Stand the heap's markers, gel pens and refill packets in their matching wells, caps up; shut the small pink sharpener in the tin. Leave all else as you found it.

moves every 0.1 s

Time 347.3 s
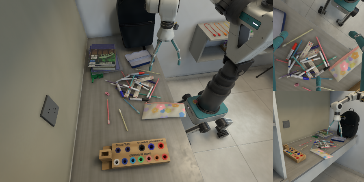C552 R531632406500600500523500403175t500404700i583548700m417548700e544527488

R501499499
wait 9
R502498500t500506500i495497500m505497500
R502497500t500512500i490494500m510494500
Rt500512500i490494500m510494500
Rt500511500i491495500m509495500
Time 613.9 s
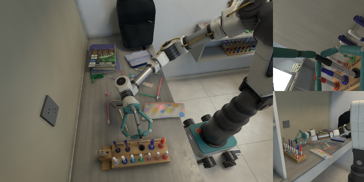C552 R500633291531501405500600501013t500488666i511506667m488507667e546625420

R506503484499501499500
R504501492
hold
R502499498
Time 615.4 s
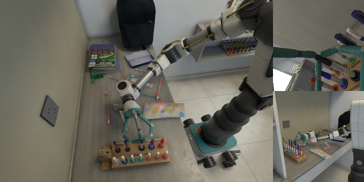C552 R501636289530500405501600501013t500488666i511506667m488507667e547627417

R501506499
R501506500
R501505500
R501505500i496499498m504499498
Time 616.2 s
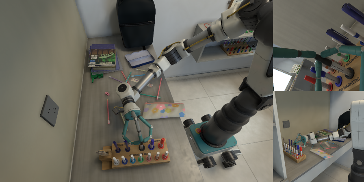C552 R501641289530501405501600501013t500487667i511506667m488507667e548628415

Rt500499500i499500500m501500500
Ri501500500m499501500
Rt500498500i501501500m499501500
Rt500498500i502501500m498501500
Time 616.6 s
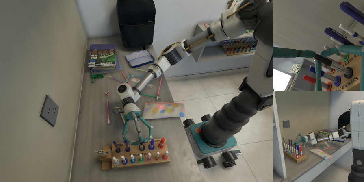C552 R501642289530500405501600501016t500486667i512507667m487508667e548629415

Rt500497500i502502500m498501500
Rt500497500i503502500m498501500
hold
Ri502501500
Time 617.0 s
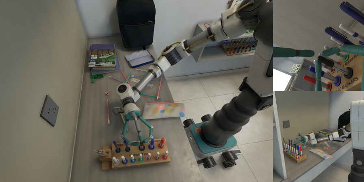C552 R501642289530501405501600501022t500482667i515509668m485509667e548629415

Rt500499500
hold
hold
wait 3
R500498504
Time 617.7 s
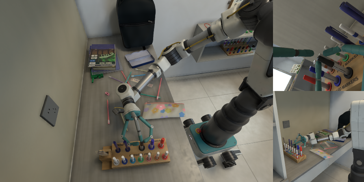C552 R501642289530501405501600501024t500481667i516509668m485509667e548629415

R499497509
R496495517
R493493524
R492491529502500498500
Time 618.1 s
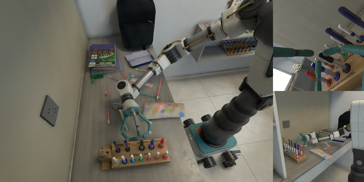C552 R499641295530501405501600501024t500481667i516509668m485509667e548628418

R493491532505500495500
R498492532511500489500
R502494532517501483500t500497500i503501500m497502500
R506494535524503475500t500493500i506503500m494504500
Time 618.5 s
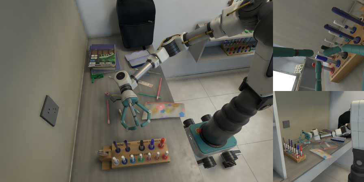C552 R498639305530509405514598514027t500479667i518510668m483510667e547623427

R508494540530506469500m494503500e494455550
R510494545535509465500i503502500
R511494547537512463500
R511494548538516463500
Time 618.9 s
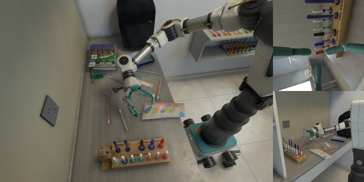C552 R501639320528533410553573543038t500475667i522512668m478512668e546607444

R511494547537519464500
R511494547537522466500
R511495546536525467500
R511495545535528469500
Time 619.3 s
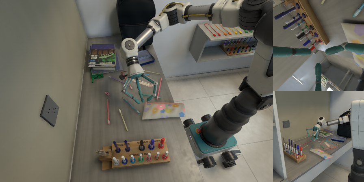C552 R504639337525557421585527546038t500475667i522512668m478512668e548589457

R511495545535530471500
R511495544534532473500
R511495544533534475500
R511495544532537477500
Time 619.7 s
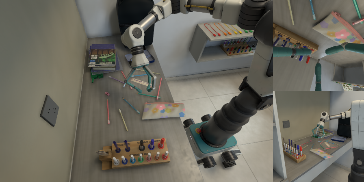C552 R507639351520574436598490519038t500475667i522512668m478512668e551576464

R511495544532539480500
R511496545532542482500
R511496545531544485500
R512497545530546488500
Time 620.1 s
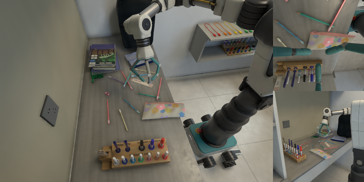C552 R511640369513591460587471460038t500475667i522512668m478512668e555568468

R512499545529547491500e509483508
R512510544528548494500
R511523543527548496500
R510538538523543499500
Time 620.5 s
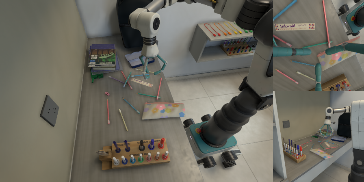C552 R514643384506598483556482419038t500475667i522512668m478512668e558564470

R509548532519536501500
R507554523513526502500
R505554515509518502500
R503545507
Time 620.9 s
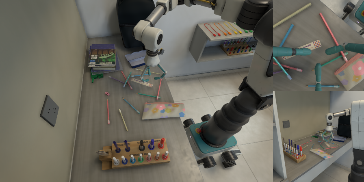C552 R516662394502600500523500403038t500475667i522512668m478512668e557567470

R502532503e495506495
R501516501e498502498
hold
R502501499
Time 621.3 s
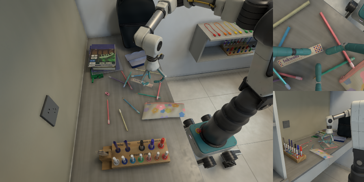C552 R516668395501600501521501402038t500475667i522512668m478512668e556569469

hold
hold
hold
R499498501500496500500t500494502i505503502m495503502
R496498503500492501500t500494504i506503504m495504504
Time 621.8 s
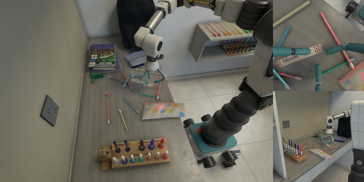C552 R516668395501600501523501403044t500471669i525514669m475514669e556569469

R492498506500484501500i505503503
R490499509500478501500
R488499510500474501500m499500500
R489499510500475501500
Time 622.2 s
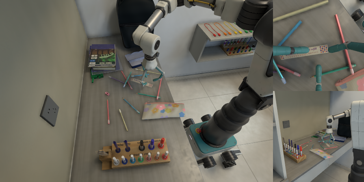C552 R512668398500600501545501411051t500468671i528516671m473516671e557569469

R492499507499481501500
R496499504500489500500
hold
hold
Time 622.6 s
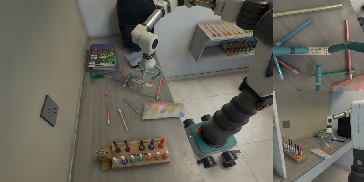C552 R510668400500600501557500418051t500468671i528516671m472516671e557569470

hold
hold
R501502500
R501505500
R501512500499500500500
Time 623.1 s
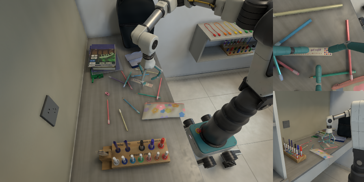C552 R510670400500600501557501418051t500468671i528516671m472516671e557569470

R501517500
R501521500
R501522499
R501518499
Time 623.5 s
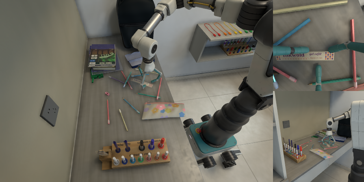C552 R510676400500600500557500418051t500468671i528516671m472516671e556571469

R501513499
hold
Rt500502497i497499496m503498496
Rt500508497i492496497m508496497
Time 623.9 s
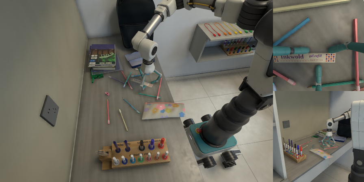C552 R510679400500600500557500418047t500470668i526515668m474515669e556572469

Rt500512498i490494498m510494498
Rt500512501i490494500m510494500
Rt500503501i498499500m502499500
Rt500499499i499500498m502499498
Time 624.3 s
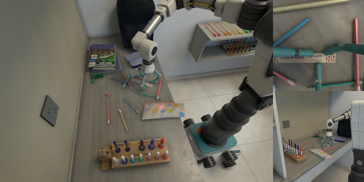C552 R510679400500600500557500418029t500480668i518510668m481511668e556572469

Ri499500498
hold
hold
R500499498500501500500
R498499497500503500500
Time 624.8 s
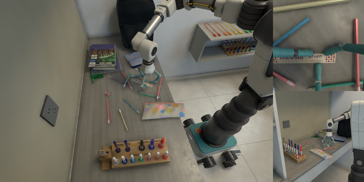C552 R510679400500600500557500418029t500480666i518509666m481511666e556572469

R494498495500506500500
R491497493500508500500
R490498492500509500500e491497493
R491498492500509500500e492499493
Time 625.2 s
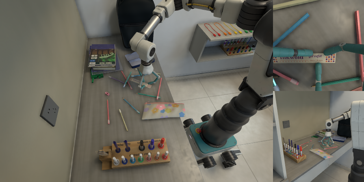C552 R508679398500600500550500414029t500479666i518509667m481511667e554573467

R494499494
R497500496500504501500
Rt500497502i501502502m499501502
Rt500492506i506505505m494503505
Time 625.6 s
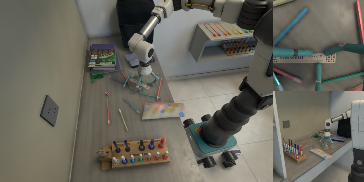C552 R506679397500600500545500411030t500479666i518510667m481511667e552572465

R501499499500500500500t500489508i510507507m491505507
R501501500t500489507i510506506m491505506
Rt500489506i508505505m493505505
Rt500489505i507504504m494504504
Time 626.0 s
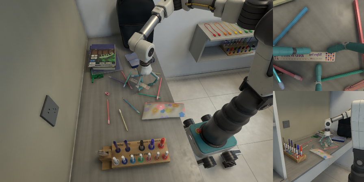C552 R505678396499600500545500411045t500472672i526515672m474515672e552572465

Rt500489505i507504504m494504504
Rt500490505i506504505m494504504
Rt500490504i506504504
Rt500490504m495503503
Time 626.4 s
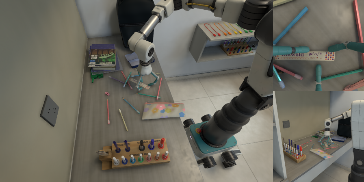C552 R505677396499600500545500411052t500468674i529516674m472517675e552572465

hold
Rm495503502
R502505502
R502502502t500492504m496502502
R502495502i504503503
R502487502
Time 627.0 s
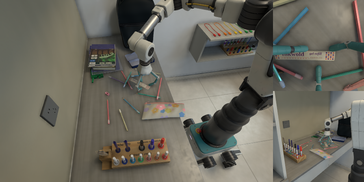C552 R505677397499600500545500411060t500464676i531518676m468519676e552572466

R504479500500505500500m501499500
R506473496500513500500t500502498i497498498m503498498
R510476492500522500500t500506497i496497498m504498498
R513485489500530499500t500507497i496498498
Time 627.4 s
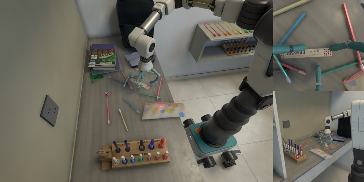C552 R506671397499600500538500407060t500461677i531518676m470517675e554570467

R514495488500533499500t500509492i494497492m506497493
R515501489500532499500m505497493e498502498
R512504491500526500500t500504495i497498495e498501498
R508504494500517500500t500499500m500500499
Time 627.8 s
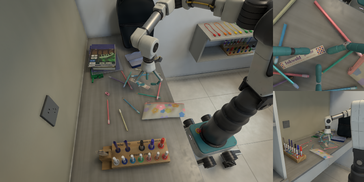C552 R511669393500600500500500400043t500472668i524514668m476514668e553570466

Rt500507496i492495496m508495496
Rt500503499i498498499m503498499
R501500499t500501500i501500501m499500501
Rt500497502m496502502
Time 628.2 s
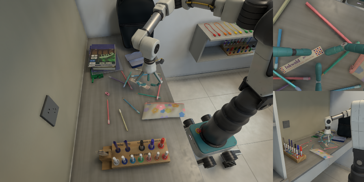C552 R512670392500600500492500400036t500475667i522512667m479512667e552570466

hold
hold
R501501499
R501504498
R501510498
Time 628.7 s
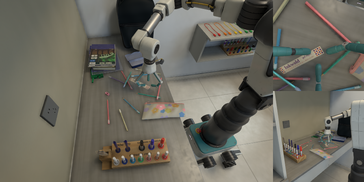C552 R512671392500600500492500400040t500473668i523513668m477513667e552571466

R501515497
R501518498
R501518498499500501500
R501515499
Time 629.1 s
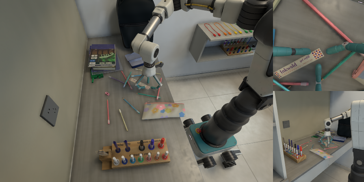C552 R512677391500600500492500400040t500473668i523513668m477513667e551573465

R501510499
R501505499
hold
hold
